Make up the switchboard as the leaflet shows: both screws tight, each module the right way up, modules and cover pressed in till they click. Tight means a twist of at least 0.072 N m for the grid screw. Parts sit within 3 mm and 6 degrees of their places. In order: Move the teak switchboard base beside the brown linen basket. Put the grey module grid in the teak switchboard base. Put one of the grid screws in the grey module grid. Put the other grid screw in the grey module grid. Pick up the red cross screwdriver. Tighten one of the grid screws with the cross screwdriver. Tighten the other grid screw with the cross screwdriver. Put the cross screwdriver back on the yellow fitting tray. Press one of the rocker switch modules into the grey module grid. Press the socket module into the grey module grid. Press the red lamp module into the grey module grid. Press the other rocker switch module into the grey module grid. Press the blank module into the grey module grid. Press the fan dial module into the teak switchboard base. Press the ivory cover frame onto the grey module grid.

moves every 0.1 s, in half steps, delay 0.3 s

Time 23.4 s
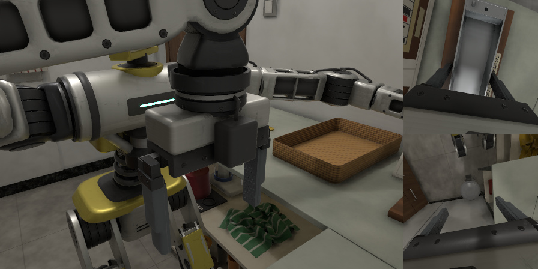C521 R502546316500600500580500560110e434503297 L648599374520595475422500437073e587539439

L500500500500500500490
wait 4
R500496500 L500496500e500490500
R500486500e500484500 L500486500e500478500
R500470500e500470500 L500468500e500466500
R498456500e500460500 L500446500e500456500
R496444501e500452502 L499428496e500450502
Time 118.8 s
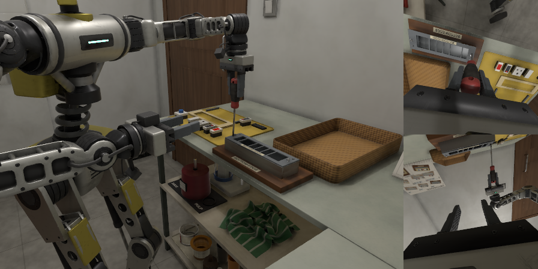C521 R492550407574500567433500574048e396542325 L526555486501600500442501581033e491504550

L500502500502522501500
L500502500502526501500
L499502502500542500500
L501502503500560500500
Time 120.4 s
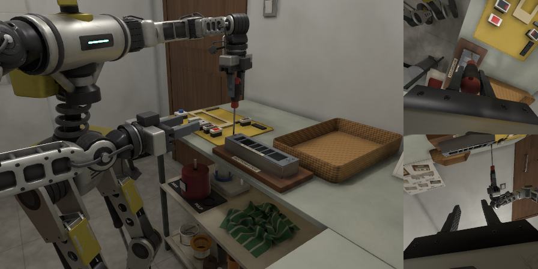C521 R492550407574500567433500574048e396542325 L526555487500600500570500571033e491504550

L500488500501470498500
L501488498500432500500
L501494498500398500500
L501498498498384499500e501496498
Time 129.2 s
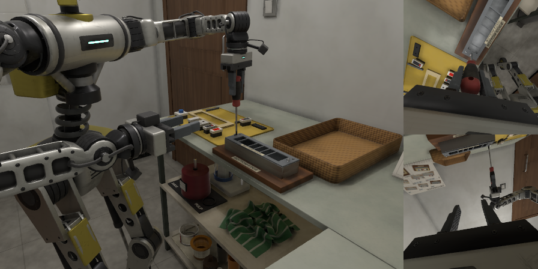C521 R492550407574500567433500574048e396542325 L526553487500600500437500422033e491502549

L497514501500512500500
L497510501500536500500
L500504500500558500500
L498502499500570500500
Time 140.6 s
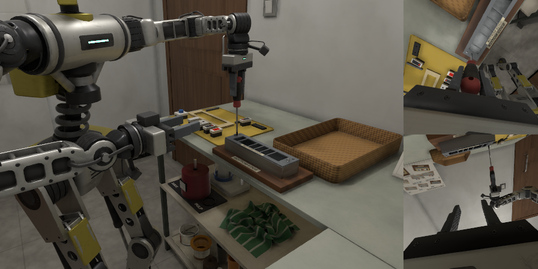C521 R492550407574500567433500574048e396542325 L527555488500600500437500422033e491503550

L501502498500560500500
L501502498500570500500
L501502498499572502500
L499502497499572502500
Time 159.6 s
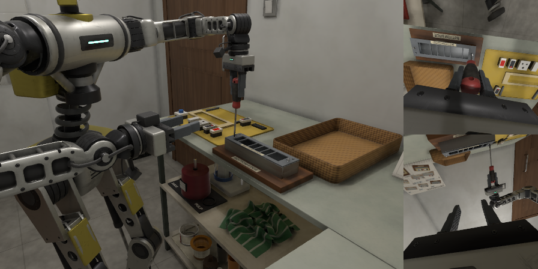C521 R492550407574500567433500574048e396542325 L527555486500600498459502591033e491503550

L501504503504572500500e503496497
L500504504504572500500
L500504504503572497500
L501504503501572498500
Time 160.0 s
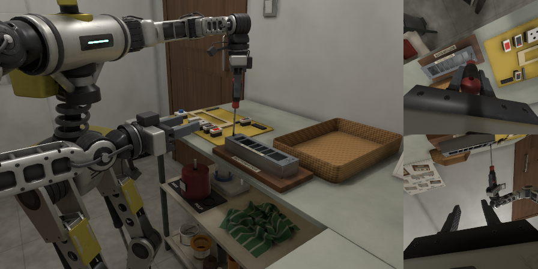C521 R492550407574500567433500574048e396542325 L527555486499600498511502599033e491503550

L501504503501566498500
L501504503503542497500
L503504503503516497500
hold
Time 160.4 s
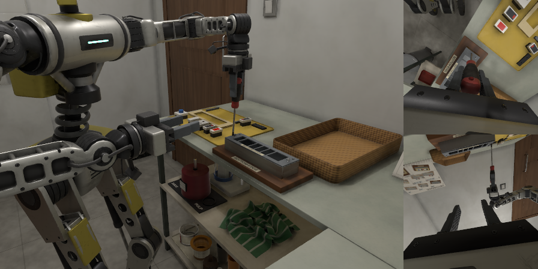C521 R492550407574500567433500574048e396542325 L527555486499600498560502580033e491503550

hold
L502494501501488498500
L502488501501470498500
L502488501501434498500e501492498
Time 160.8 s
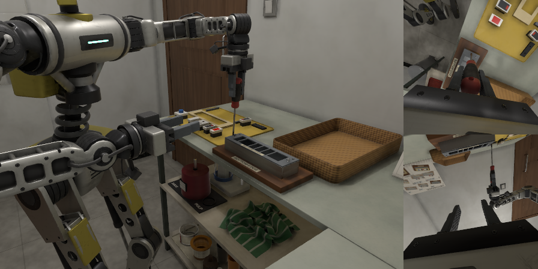C521 R492550407574500567433500574048e396542325 L527555487499600499569501572033e491503549

L500494500500400500500e497490501
L501498498500382500500
L503500499499380502500
L503500499499380502500
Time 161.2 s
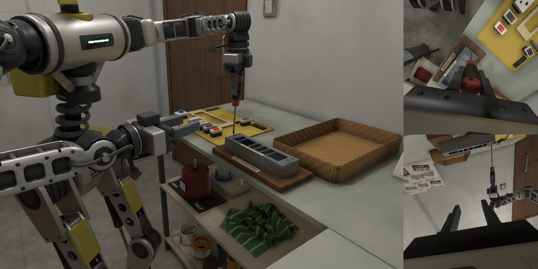C521 R492550407574500567433500574048e396542325 L527553487500600500540500592033e491503549

L502500501500380500500
L501500503500380500500
L501500503500380500500e497494503
L499500502500378500500
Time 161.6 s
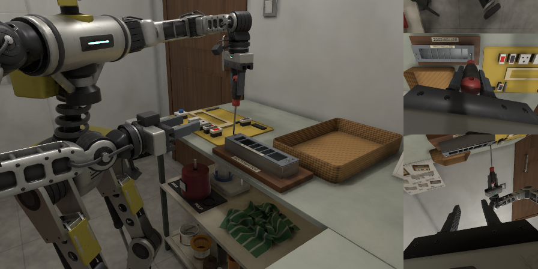C521 R492550407574500567433500574048e396543325 L527553487499600499453500588033e491502549

L500500500502378501500
L500500500502380501500
L500498500500380500500
L499498502500380500500e497494501
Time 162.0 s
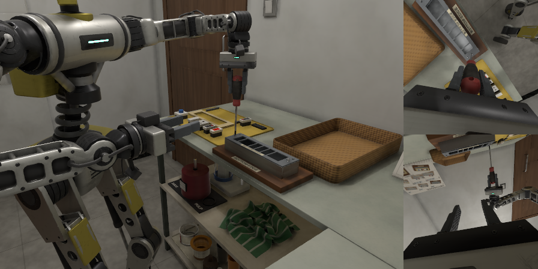C521 R492550407574500567433500574048e396542325 L527553487500600499404500529033e491502550

L499500502500388500500
L500500500500430500500
L500500500500474500500
hold
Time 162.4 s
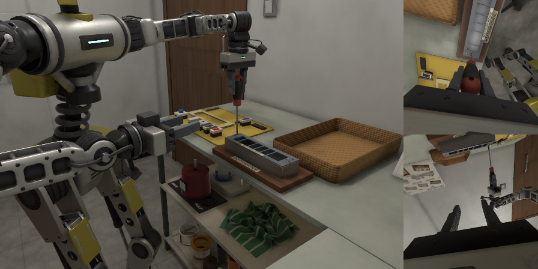C521 R492550407574500567433500574048e396542325 L527553487500600500424499435033e491502550

hold
L499508502500506500500
L499516502500514500500
L499512502500536500500
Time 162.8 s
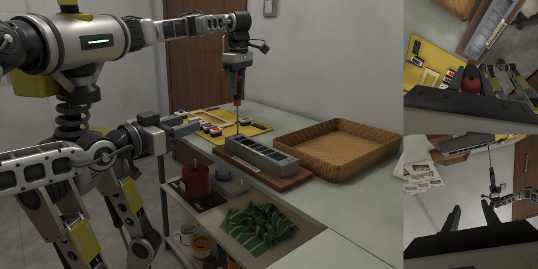C521 R492550407574500567433500574048e396542325 L527553487500600499440499420033e491502550

L500504500500558500500
L500504500500568500500
L498504499500568500500
L498504499500554500500
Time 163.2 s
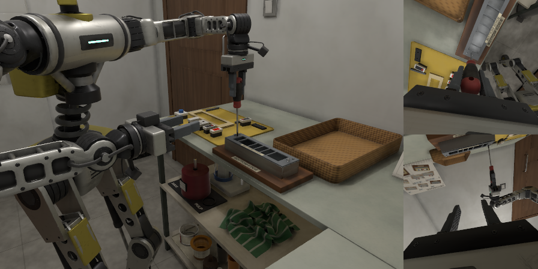C521 R492550407574500567433500574048e396542325 L527555488500600499426500433033e491502550

L498504499499536502500
L500504500499526502500
L498504499499524502500
L498504499499524502500
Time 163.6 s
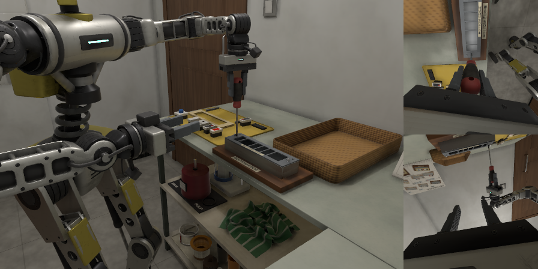C521 R492550407574500567433500574048e396542325 L527555488501600500404501470033e491503550

L498504499499528502500
L498504499501544503500e500492500
L498504499501562503500
L498504499501572503500
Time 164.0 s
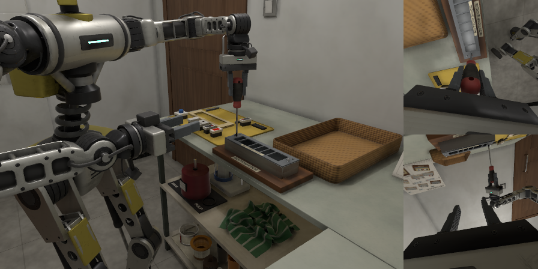C521 R492550407574500567433500574048e396542325 L527555487501600499401500488033e491503550

L498504499501570503500
L497504501501552503500
L496504500501534503500
L495504502501526503500
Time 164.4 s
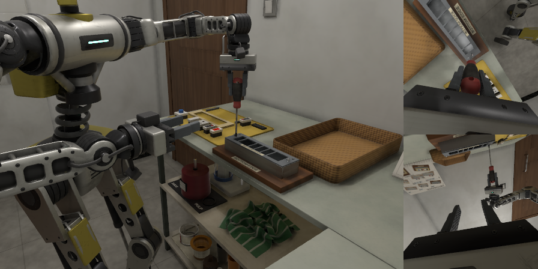C521 R492550407574500567433500574048e396542325 L528555487501600499404501527033e491502550

L497504503501524503500
L497504501503524503500
L497504501503528503500
L497504501503544503500
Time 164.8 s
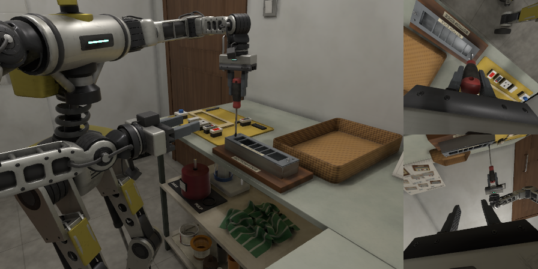C521 R492550407574500567433500574048e396542325 L528555487501600498417502556033e491503550

L497504503501562503500
L497504503504570501500
L497504503504572501500
L497504503504572501500e504496495
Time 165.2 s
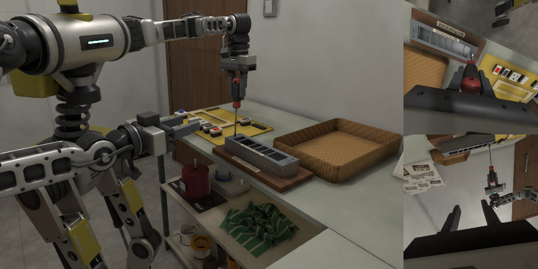C521 R492550407574500567433500574048e396542325 L528555487501600498431502573033e491503550

L499504502503572499500
L499504504503572499500
L499504504503572499500
L500504504504572500500
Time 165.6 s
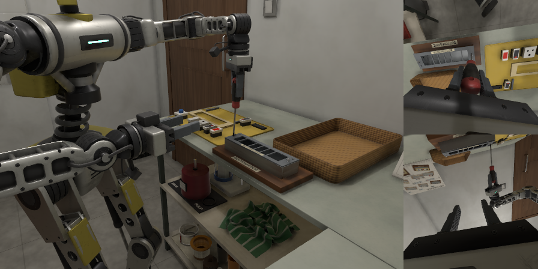C521 R492550407574500567433500574048e396542325 L527555487500600498484502599033e491503550

L501504503503572499500
L499504502503572499500
L499504502501568498500e497494501
L499504502501542498500
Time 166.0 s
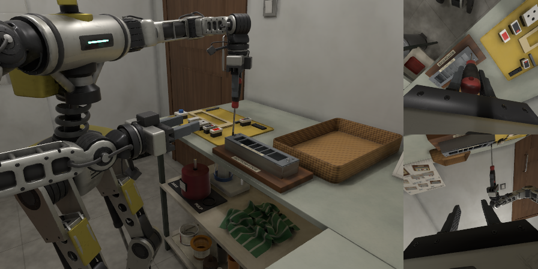C521 R492550407574500567433500574048e396542325 L527555487499600499536501593033e491503550

L501504503501516498500
hold
L502504501
L502502501502496501500
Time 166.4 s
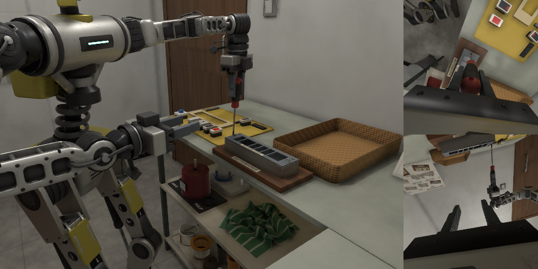C521 R492550407574500567433500574048e396543325 L526555487500600499569501573033e491503550

L502496501502488501500
L500488500501472498500
L500488500501434498500
L500494500500398500500
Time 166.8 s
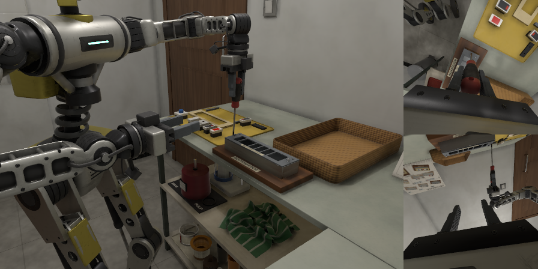C521 R492550407574500567433500574048e396543325 L527555487499600499568501573033e491503550

L503498499499384502500
L503500499499380502500
L502500501500380500500e501494498
L502500501500380500500
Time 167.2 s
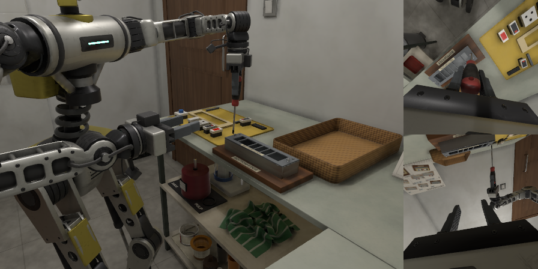C521 R492550407574500567433500574048e396543325 L527553487500600500518500598033e491502550

L502500501500380500500
L500500500500380500500
L502498501500380500500
L502500501501380498500e497494503
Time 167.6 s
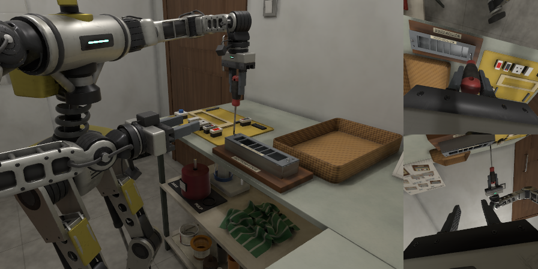C521 R492550407574500567433500574048e396542325 L527553487499600499435500576033e491502550

L499500502500380500500
L499500502500380500500
L499500502502380501500
L499500502502388501500
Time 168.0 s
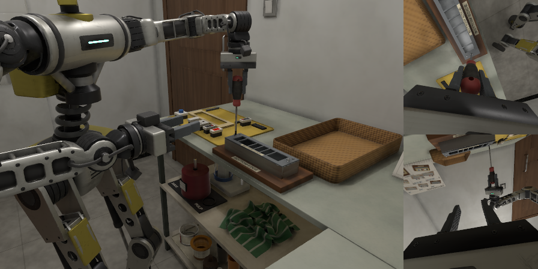C521 R492550407574500567433500574048e396542325 L527553487500600499400500496033e491502550

L500498500500428500500
hold
hold
L500500500500500500500
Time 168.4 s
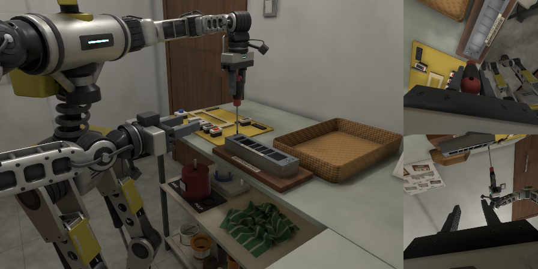C521 R492550407574500567433500574048e396542325 L527553488500600500430500428033e491502550

hold
L500502500
L498510499500504500500
L498516499500512500500
L500510500500536500500
L502504501500558500500e501496498
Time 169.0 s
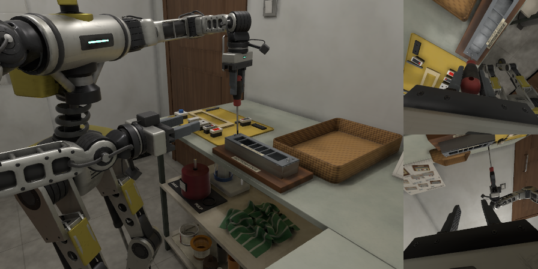C521 R492550407574500567433500574048e396542325 L527554488500600500439500421033e491502550

L501504498500570500500
L501504498500570500500
L501504498499552502500
L500504500499534502500
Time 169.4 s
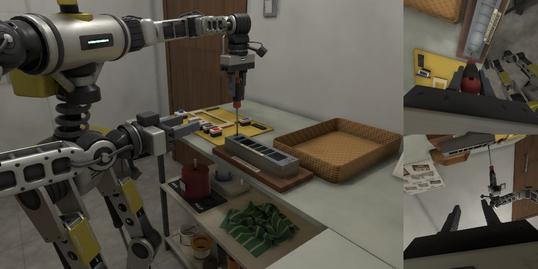C521 R492550407574500567433500574048e396542325 L527555488500600500418500443033e491502550

L498504499499526502500
L498504499499526502500
L498504499499524502500
L498504499499528502500
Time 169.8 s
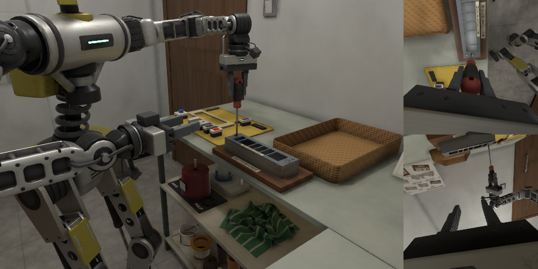C521 R492550407574500567433500574048e396542325 L527555487500600500403500475033e491502550

L498504499499544502500
L498504499499562502500
L498504499500570500500e501498498
L497504501500568500500
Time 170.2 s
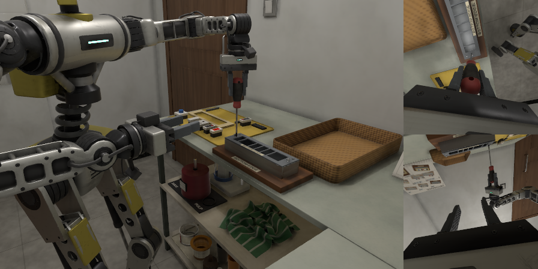C521 R492550407574500567433500574048e396542325 L527555487500600500400500495033e491503550

L497504501499552502500
L497504501501536503500
L497504501501526503500
L497504501501524503500
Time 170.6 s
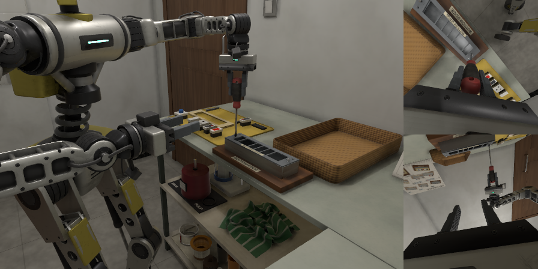C521 R492550407574500567433500574048e396542325 L527555487501600499409501542033e491502550

L497504501501524503500
L497504501501528503500
L497504501502544501500
L497504501504562501500e504494495
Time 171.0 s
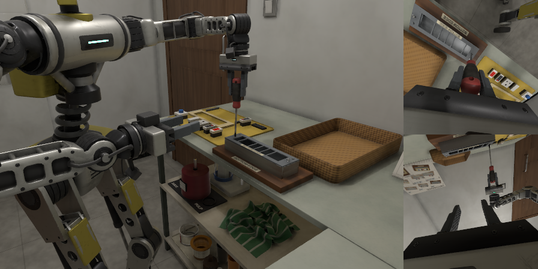C521 R492550407574500567433500574048e396542325 L527555487501600499420501560033e491503550

L497504501504570501500
L497504503504568501500
L499504504504552501500
L499504504504534501500
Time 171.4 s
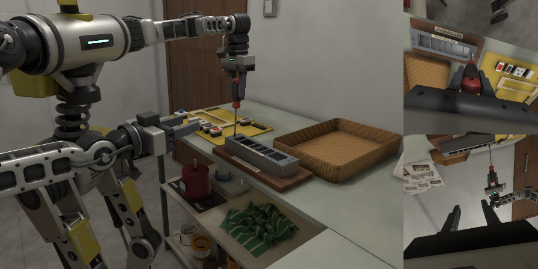C521 R492550407574500567433500574048e396542325 L527555486501600498446502584033e491503550

L501504503504526501500
L499504504502524501500
L499504504503524499500
L499504504503528499500
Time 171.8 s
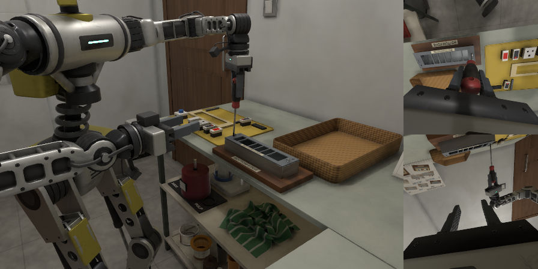C521 R492550407574500567433500574048e396542325 L527555486500600498478502598033e491503550

L501504503504544500500
L501504503504558500500
L500504504503550499500
L500504504503534499500
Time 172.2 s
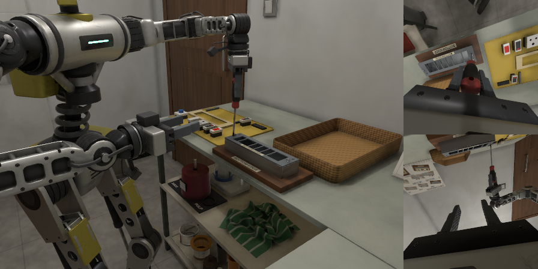C521 R492550407574500567433500574048e396542325 L527555486500600498499502600033e491503550

L501504503503526499500
L501504503503524499500
L501504503503524499500
L500504504503528499500e501496498
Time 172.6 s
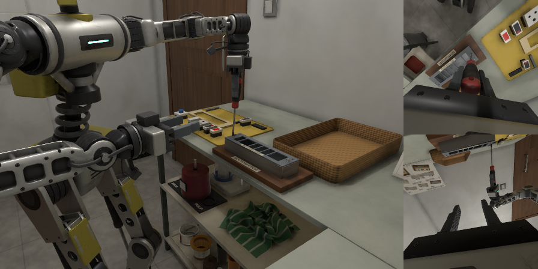C521 R492550407574500567433500574048e396542325 L527555486499600498531502595033e491503550

L500504504503544499500
L500504504503556499500
L501504503503540499500
hold
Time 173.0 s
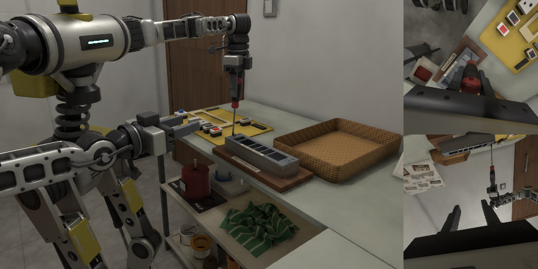C521 R492550407574500567433500574048e396542325 L527555486499600498547502588033e491503550

hold
L501496503501490498500
L501490503501472498500
L502488501500434500500
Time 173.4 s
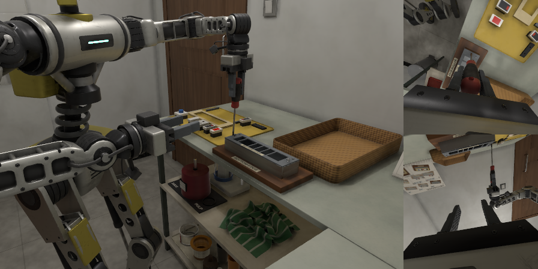C521 R492550407574500567433500574048e396542325 L526555487499600499569501573033e491503550

L501494498502398501500e504492495
L501500498502384501500
L503500499500380500500
L502500501498380499500
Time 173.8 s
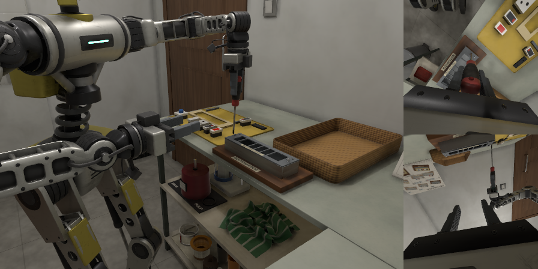C521 R492550407574500567433500574048e396542325 L527553487500600499539501592033e491503550

L502498501498380499500e497496501
L502498501500380500500
L502500501500380500500
L502500501500380500500
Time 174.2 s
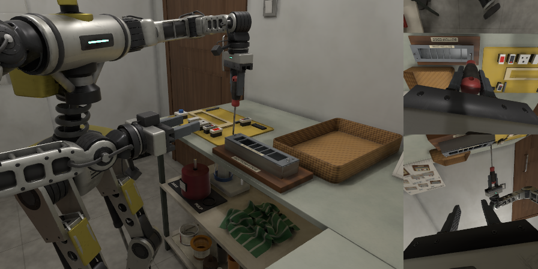C521 R492550407574500567433500574048e396542325 L527554487499600500453500588033e491502549

L499500502500378500500
L499500502502378501500e497492503
L499500502502380501500
L499498502500380500500
